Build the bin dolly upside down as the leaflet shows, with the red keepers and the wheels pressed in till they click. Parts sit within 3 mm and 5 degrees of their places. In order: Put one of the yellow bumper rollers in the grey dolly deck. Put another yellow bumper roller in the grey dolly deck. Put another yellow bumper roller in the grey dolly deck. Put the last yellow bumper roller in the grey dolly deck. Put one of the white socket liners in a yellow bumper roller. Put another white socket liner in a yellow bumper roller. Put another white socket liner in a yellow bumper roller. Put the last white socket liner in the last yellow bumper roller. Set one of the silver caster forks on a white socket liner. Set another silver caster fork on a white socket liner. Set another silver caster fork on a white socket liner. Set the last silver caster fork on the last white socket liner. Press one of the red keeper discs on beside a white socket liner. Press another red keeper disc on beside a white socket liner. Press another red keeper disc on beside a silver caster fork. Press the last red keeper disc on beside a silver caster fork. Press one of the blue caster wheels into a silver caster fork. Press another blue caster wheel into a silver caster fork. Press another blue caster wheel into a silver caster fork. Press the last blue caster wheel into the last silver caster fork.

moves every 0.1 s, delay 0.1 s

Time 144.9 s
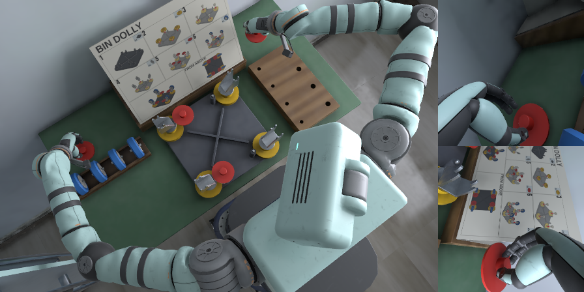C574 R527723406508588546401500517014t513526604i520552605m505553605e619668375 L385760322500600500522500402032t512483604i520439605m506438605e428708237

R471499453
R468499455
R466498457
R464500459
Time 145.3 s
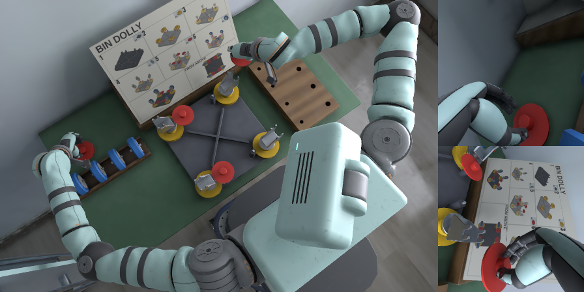C574 R515723385508588546401500517014t513526604i520552605m505553605e605668379 L385760322500600500522500402032t512483604i520439605m506438605e428708237

R463505462499500501500
R466515469t500514496i499493498m500493498
R472527476t500516495i499492497m500492497e459518496
R484536486t500517494m499491497e472523496
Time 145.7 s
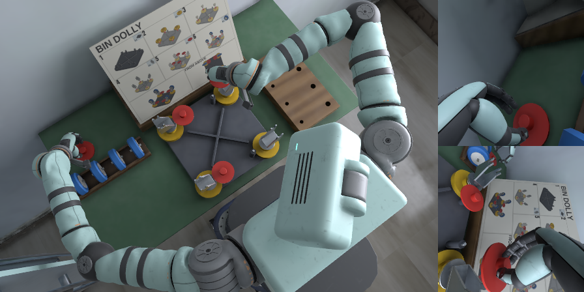C574 R498726369508589545402500517014t513526604i520552605m506553605e583671379 L385760322500600500522500402032t512483604i520439605m506438605e428708237

R494538494t501517494m499491496
R500530498 L502497500
R502519499
R502508500t502514496i499493498m500492497
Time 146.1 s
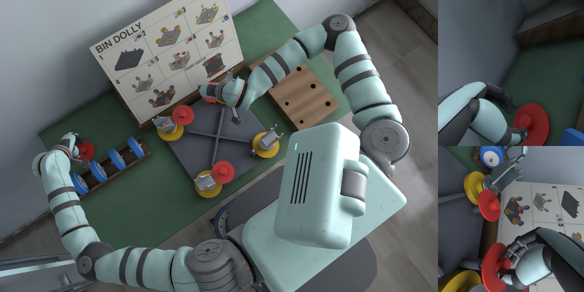C574 R493742365508589545402500517014t512526604i520552605m505553605e575681378 L385760322500600500522500402032t512483604i520439605m506438605e428708237

Rt501512497i499495499m500494498
hold
hold
Ri499494498
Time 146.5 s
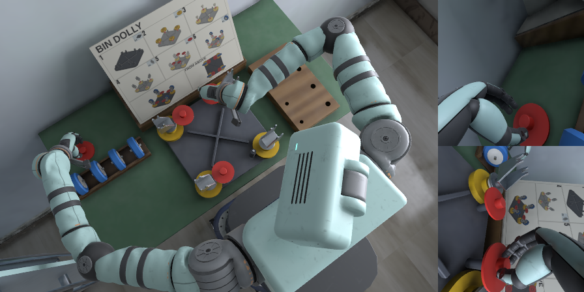C574 R493744365508589545401500517015t513525604i520552605m505553605e575683378 L385760322500600500522500402032t512483604i520439605m506438605e428708237

Rt501511497
Rt501510497i499495498 L502497500
R502498500
Rm500494498
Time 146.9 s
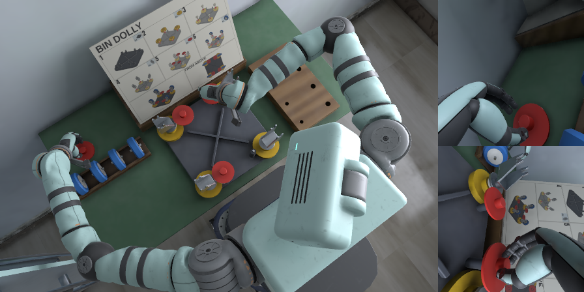C574 R493744365508589545401500517015t513525605i520552605m505553605e575683378 L385760322500600500522500402032t512483604i520439605m506438605e428708237

Rt501511497
Rt501512496i499494498m500494497
hold
R502499500499500501500
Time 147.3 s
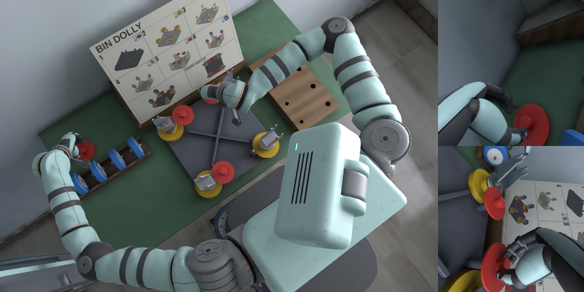C574 R493744365508589545401500517015t513525604i520552605m506553605e575683378 L385760322500600500522500402032t512483604i520439605m506438605e428708237

R503501500497500502500
R503502500496500502500
R502502500
R501503499
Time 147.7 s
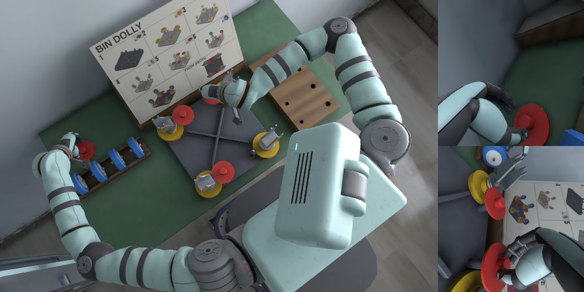C574 R494745365506591542401498517015t513525604i520552605m506553605e577684378 L385760322500600500522500402032t512483604i520439605m506438605e428708237

R501504499
hold
R502500500
hold
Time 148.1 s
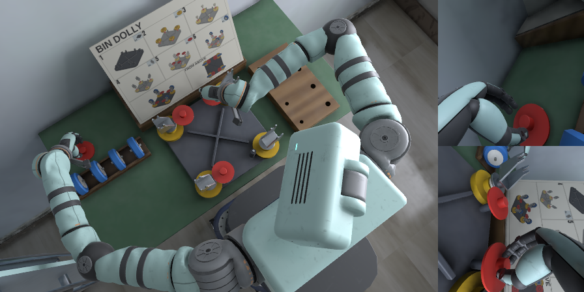C574 R494747365506591542401499517015t513525604i520552605m506553605e577685378 L385760322500600500522500402032t512483604i520439605m506438605e428708237

hold
hold
R501500500
R501502500501500499500t501509498i499496499m499495499
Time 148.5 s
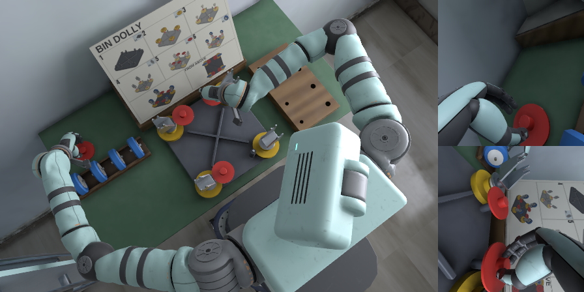C574 R494747365506591542401498517015t513525604i520552605m506553605e577686378 L385760322500600500522500402032t512483604i520439605m506438605e428708237

Rt500503500i500499500m500498500
Rt500499500i500501500m500501500
Rt500499500i500501500
Rt500498500i500502500m500502500
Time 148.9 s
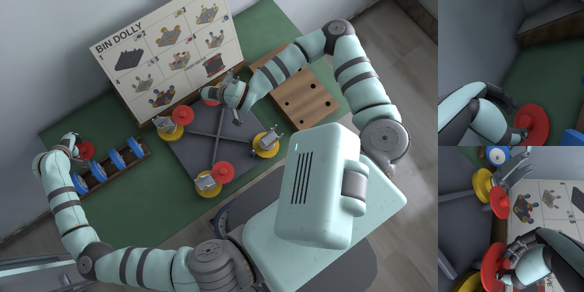C574 R494748365507590542401499517018t513523605i520553605m506554605e576686378 L385760322500600500522500402032t512483604i520439605m506438605e428708237

Rt500498500i500502500m500503500
Rt500495500i500506500m500506500
Rt500495500i500506500m500506500
Ri500505500
hold
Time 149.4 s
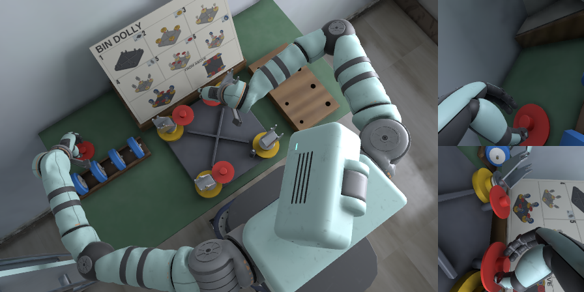C574 R494748365507590542401499517029t513519605i520560605m506560605e576686378 L385760322500600500522500402032t512483604i520439605m506438605e428708237

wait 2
R501499500499500500500
R501499501492500501500
R501499502485500503500
R502500503481500504500i500501500
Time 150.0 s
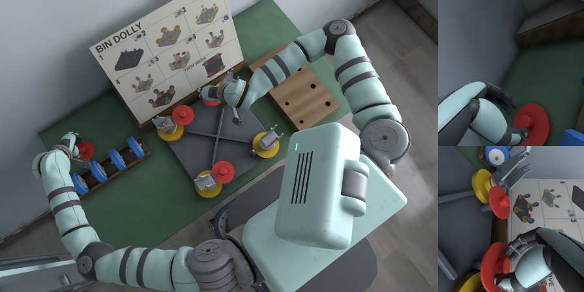C574 R494748365506594535401500517031t513518605i520561605m506561605e579686379 L385760322500600500522500402032t512483604i520439605m506438605e428708237

R502501504481500503500
R502501503481500503500
R501501503482500503500
R501500502489500502500i500501501
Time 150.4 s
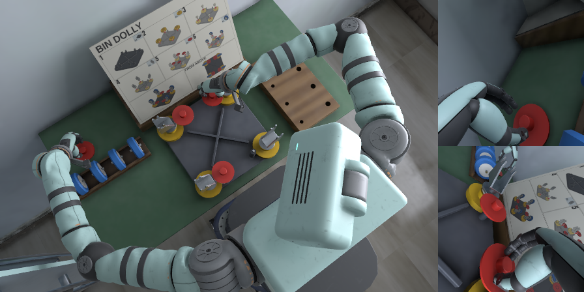C574 R494749366502599510401500517031t513517605i520561605m506561605e585686380 L385760322500600500522500402032t512483604i520439605m506438605e428708237

hold
hold
hold
R501501498
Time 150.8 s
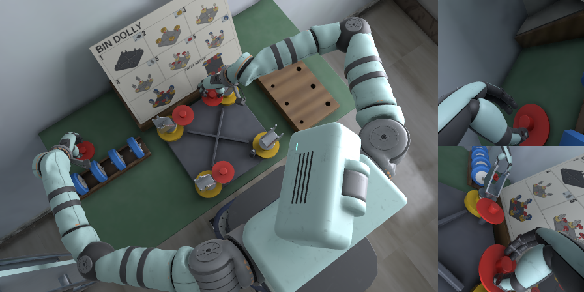C574 R494749366500600500401500517032t513517605i520562606m506561605e587686380 L385760322500600500522500402032t512483604i520439605m506438605e428708237

Rt500503500i500496500m500497500
R501501498t500506500i500494500m500495500
R501501498500500500500
Rt500506500i500493500m500495500
Rt500506500i500493499m500495500
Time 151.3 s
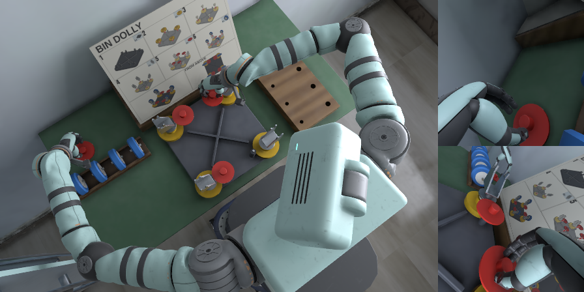C574 R493749366500600500402500517025t512520605i520558606m506557605e586686380 L385760322500600500522500402032t512483604i520439605m506438605e428708237

hold
Rt501505499m500499500
Rt501511497i499495499m499496498
Rt502518494i499492497m499493496
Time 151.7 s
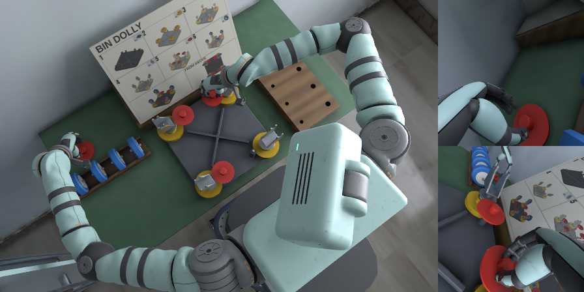C574 R494749365500600500402500517019t512522605i520553605m506553606e586686380 L385760322500600500522500402032t512483604i520439605m506438605e428708238

Rt502519493i499491497m499492496
Rt502519494i499491497m500491497
Rt502519494m500492497
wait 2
R502504499
R502507499
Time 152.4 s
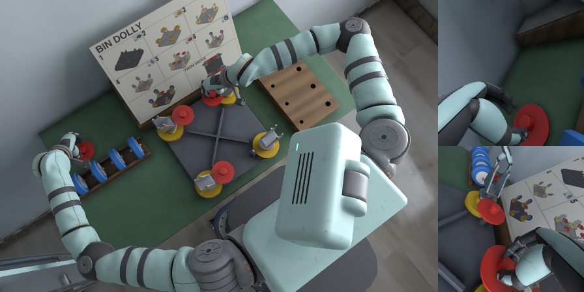C574 R494749365500600500402500517015t512524604i520551605m505552605e586686380 L385760322500600500522500402032t512483604i520439605m506438605e428708238

R502510499501500500500
R502512500
R501513500
R501515500
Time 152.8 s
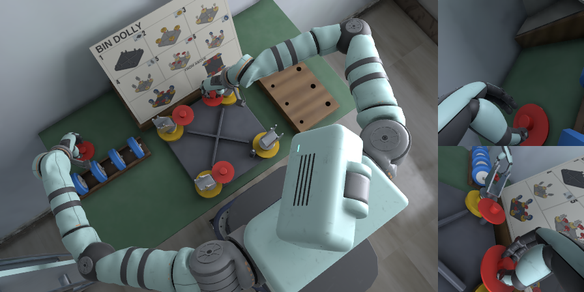C574 R494749365500600501402499517015t512524604i520551605m505552605e586687380 L386759322500600500522500402032t512483604i520439605m506438605e428708238

hold
R501514500
R501510500
R502505500
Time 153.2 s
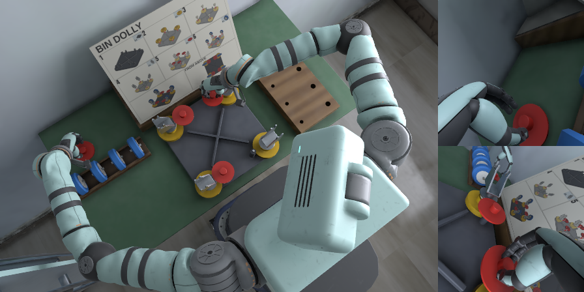C574 R494749365500600501402500517015t512524604i520551605m505552605e586687380 L386760322500600500522500402032t512483604i520439605m506438605e428709238

R502502500
R501499500
hold
R502499499
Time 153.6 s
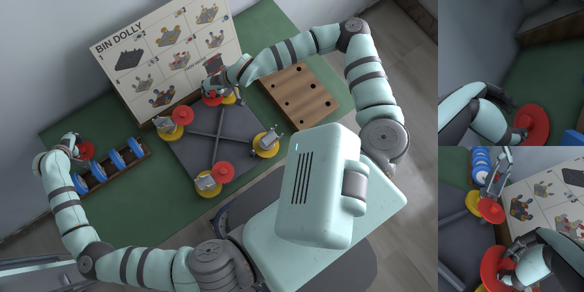C574 R494749366500600500402500517015t512524604i520551605m505552605e586687380 L385760322500600500522500402032t512483604i520439605m506438605e428708238

hold
R501499499
Rt502514496i498493498m500494498 L502500500
Rt501505499i499498499m500498499 L502507500
R501498499t500499500i500501500m500501500 L501513500t500498500i500502500m500503500
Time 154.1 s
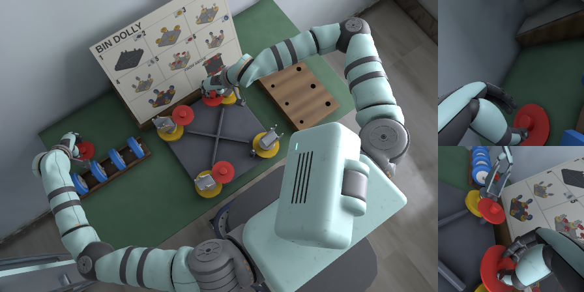C574 R494749365500600501402500517015t512525604i520551605m505552605e587687380 L385760322500600500522500402032t512483604i520439605m506438605e428708237

R501493500t500499500 L501513500t500492500i500507500m500508500
R502486500t500499500i500502500m500501500 L502510500t500498500i500500501m500501500
R503473500t500498500i500502500m500502500 L501505499t501493499i500503500m500503499
R505463500i500503500e505474501 Lt500498500i500503500m500504500
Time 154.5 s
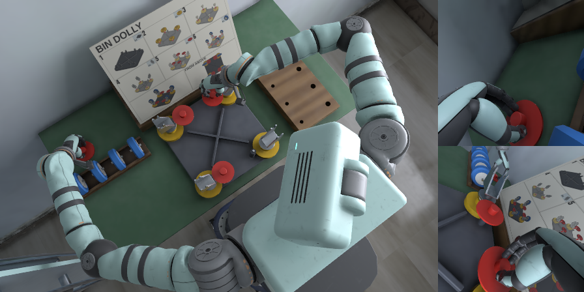C574 R494746366500600501402500517018t512523604i520553605m506554605e587685380 L385766322500600500522500402023t513478604i520443605m506443605e429711239

R514459502t501493500i500508500m500508500 L501499499500500500500i500505500
R525460504500499500500t501488500i500513500m500513500 Lt500503501i500505500m500504501
R536466506499497500500t501484500i500517500m500517500 Lt500497499i500502499m500501499
R544475508499496500500t500482500i500518500m500518500 L502498500t501490497i499503498m499503498
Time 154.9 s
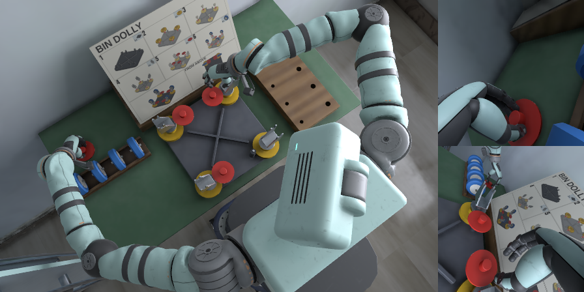C574 R500730367499600501401499517032t512517605i520561605m506561605e594673380 L385766322500600500522500402019t513478604i520446606m506446605e429712239

R549486510499497500500t500481500i500519500m500518500 L502493500t502482495i499506498m499506497
R552495510500497499500t500483498i500516499m500517500 L501485500t502483495i499507498m499507497
R553498509500496499500 L501472500i499508498m500508497
R553499509499497499500i500504499 L502461499t501485495i499510497m500509497
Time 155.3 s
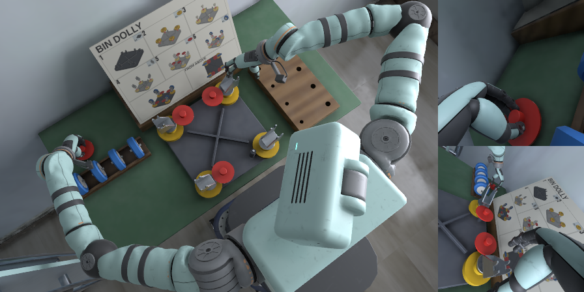C574 R520723371499600501401499512078t513494605i521585605m506584606e616668376 L385764322500600500522500402015t513474603i520446605m505447604e428710238

R553500510499497499500 L507456497500503500500
R553500510500496499500t500499500 L514456495500508500500
R553500510500496500500 L526463492500515500500
R552500510499497500500 L539473488500522499500
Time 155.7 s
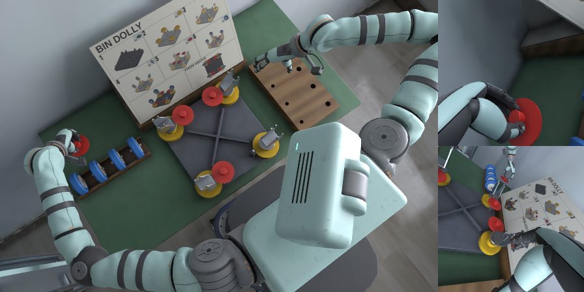C574 R543723375499600501400499506081t513489603i521589604m506589605e637664365 L388746321500600500516500401014t513474604i520447605m505448605e426702234

R550500509499497499500 L547485486500526499500
R546500508500497499500 L550494486500529499500
R534500507500498499500 L551498487500530499500
R521500504 L552499489500530499500
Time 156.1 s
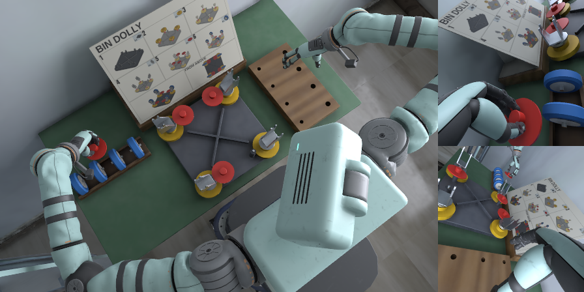C574 R564723380499600500400499502081t513489603i521589604m506589605e651659351 L407738316499600500479500402014t513475604i520447605m505448605e426699226

R510499502 L553500491500530499500
L554500491499529499500
L554499492499529499500
R501499499500499500500 L554499493500530498500
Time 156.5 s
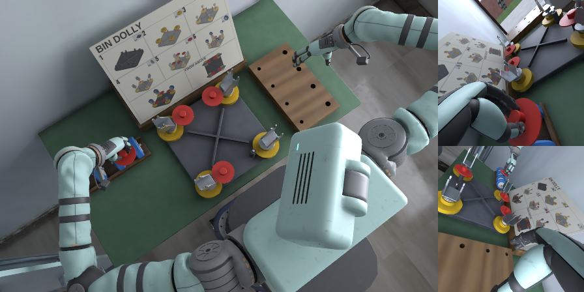C574 R569723381500600500400500501081t513489603i521589604m506589605e653658347 L430739312499600500439499421014t513475604i520447605m505448605e426701224

L554499495500530498500
R501499499500500500500 L554499496500530499500
L554499497500530499500
L554499499500530499500
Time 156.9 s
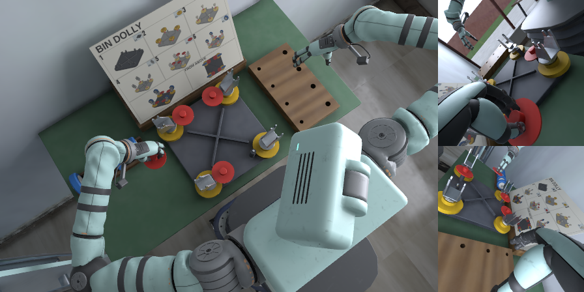C574 R570723381500600500400500500081t513489603i521589604m506589605e653658347 L454739310500600500411500455014t513475604i520447605m505448605e426704231

L554499501500530499500t500484495i498508498m500507497
L554499501500529499500
L554498502500529499500
L554498504500529500500
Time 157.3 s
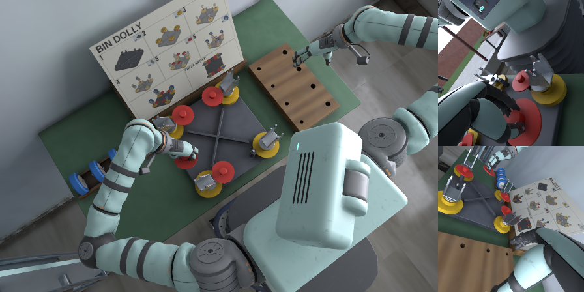C574 R570723381500600500400500500081t513489603i521589604m506589605e653658347 L477739311500600500400500499014t512475604i520447605m505448605e428707247

L553499505500529500500
L552499506500529499500
R500498499 L551502507500528499500
L551506508500528499500e540507550
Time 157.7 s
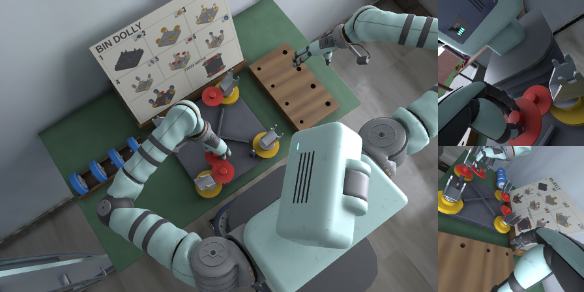C574 R570723381500600500400500500081t513489603i521589604m506589605e653658347 L501739313500600499410500543014t512475604i520447605m505448605e437709271

L549509508501527499500
L544511508501524499500
L532509506501518500500
L520504503501511500500
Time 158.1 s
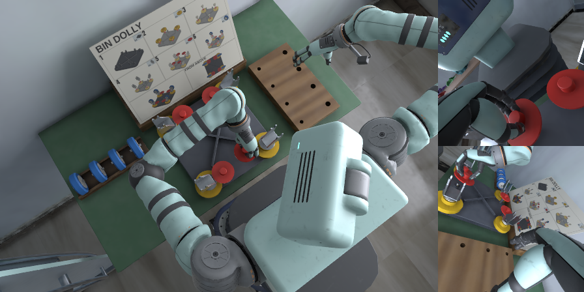C574 R570723381500600500400500500081t513489603i521589604m506589605e653658347 L522743318500600499434501575014t512475604i520447605m505448605e455711291

L509501501501505499500
hold
hold
hold
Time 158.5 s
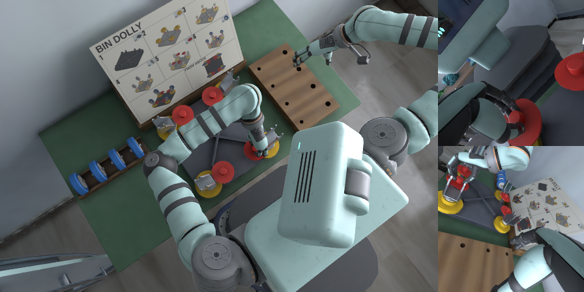C574 R570723381500600500400500500081t513489603i521589604m506589605e653658348 L528745319500600500443501582014t512475604i520447605m505448605e461711296

hold
hold
L499499498
R499499498 L498499497
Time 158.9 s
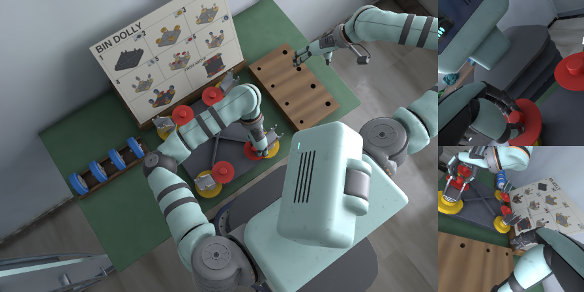C574 R570723381499600500400499500081t513489603i521589604m506589605e653658347 L528745319500600500443500582014t512475604i520447605m505448605e461711296

L498499498
R499498498
hold
hold
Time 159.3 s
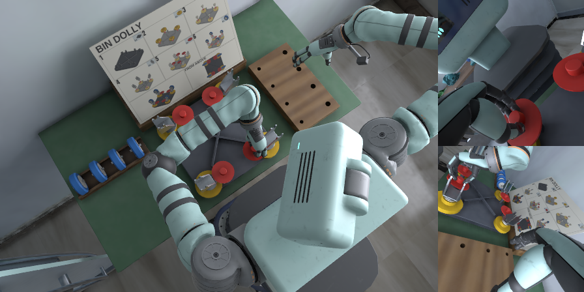C574 R569723381500600500400500500081t513489603i521589604m506589605e653658348 L527745319500600500443500582014t512475604i520447605m505448605e460711295

L500499497503500499500
L499500495506500499500
L499501496505500499500
L499502498
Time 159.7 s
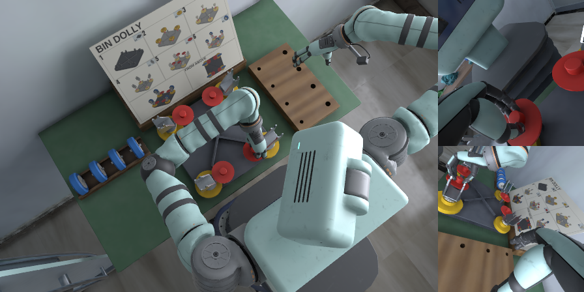C574 R569723381499600500400499500081t513489603i521589604m506589605e653658348 L527746318501600505443497582014t512475604i520447605m505448605e459712294

L500503499
L500504499
hold
hold
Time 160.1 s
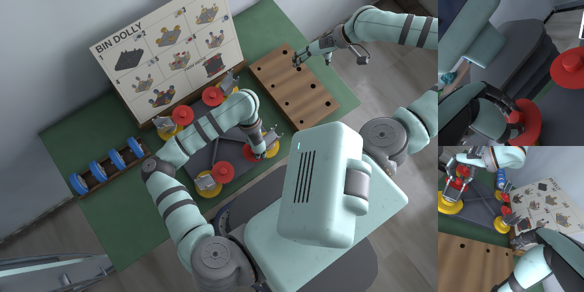C574 R569723381499600500400499500081t513489603i521589604m506589605e653658348 L527747318502600506443496582014t512475604i520448605m505448605e459714293

hold
L501505499499500502500
L501510499498500503500
L501509499t502483494
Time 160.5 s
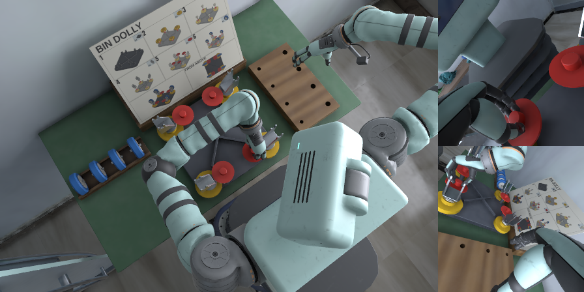C574 R569723381500600500400500500081t513489603i521589604m506589605e653658348 L527749318500600504443496582014t512475604i520448605m505448605e460714293

L500510499500500501500
L500512499
L499513500
hold
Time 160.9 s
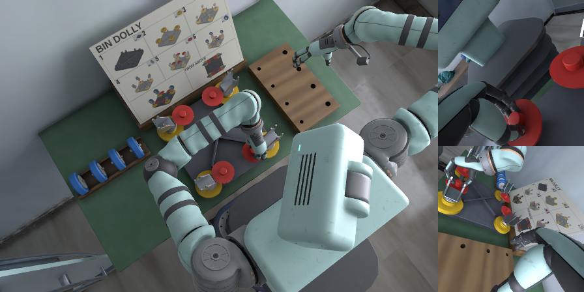C574 R569723381499600500400499500081t513489603i521589604m506589605e652658348 L527749318499600504442496582015t511477604i520450604m505450604e461714294

L499512500
L499508500
L499503500e502505498
L499499500e502503499
L500497499
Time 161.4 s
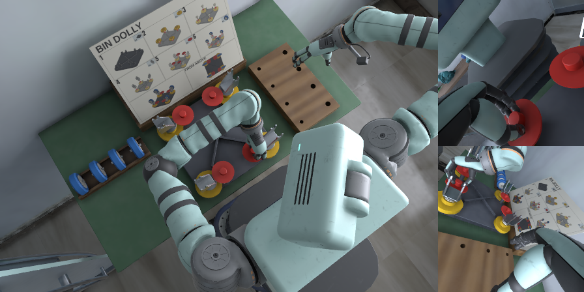C574 R569723381500600500400500500081t513489603i521589604m506589605e652658348 L527749318498600503443496582014t511476604i520449604m505449604e461714294

L500497498
L500497498500500500500
Lt502484495i499508497m499508497
hold
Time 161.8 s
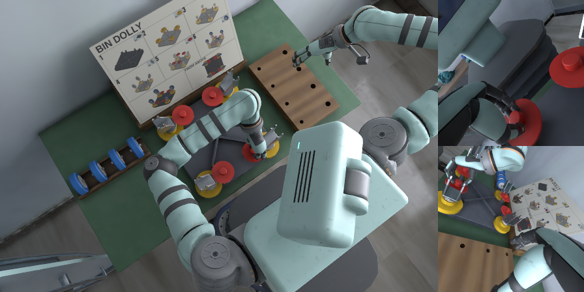C574 R569723381500600500400500500081t513489603i521589604m506589605e653658348 L527749319498600503443496582014t512475604i520448605m505448605e461714294

L500498498t502488497i499506498m500506498
Lt501496499i499502500m501502499
R500499498 Lt500500499i500499500m501499500
Lt500501500i500498500m500498500
Lt500501500i500498500m500498500
Lt500501500i500497500m500497500
Lt500505500i500494500m500494500
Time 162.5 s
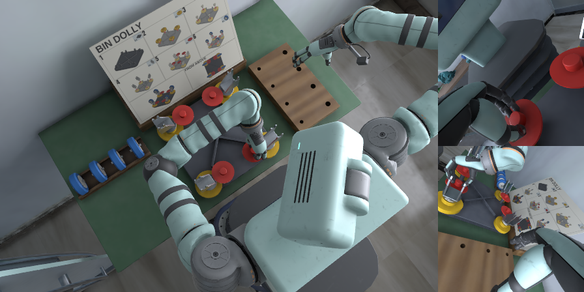C574 R569723381500600500400500500081t513489603i521589604m506589605e653657348 L527749318499600503443496582019t512478604i520446605m505446605e461714294

Lt501505500i500493500m500494500
Lm500495500
hold
hold
